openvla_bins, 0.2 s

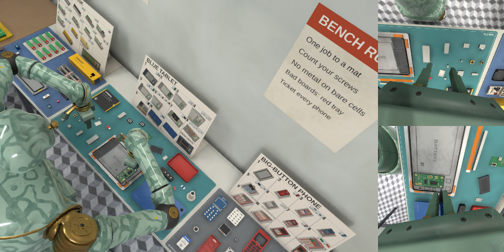R -225 163 1298, -15 53 84, 40 -74 54, 11. L -456 -19 1360, -15 53 84, -59 -73 35, 43. Base. Camera 1282, 15 -53 -84

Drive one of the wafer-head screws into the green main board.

127 129 129 128 128 128 0 128 128 128 128 128 128 100 128 128 128
